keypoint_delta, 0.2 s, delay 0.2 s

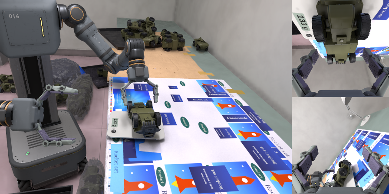R -142 314 420, 100 -7 -5, 3 85 -53, 106. L 21 440 697, 18 80 -57, 97 -6 23, 106. Camera 1171, 4 50 86, 100 -9 0

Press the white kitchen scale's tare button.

R500500500 L436467483459519519547496504
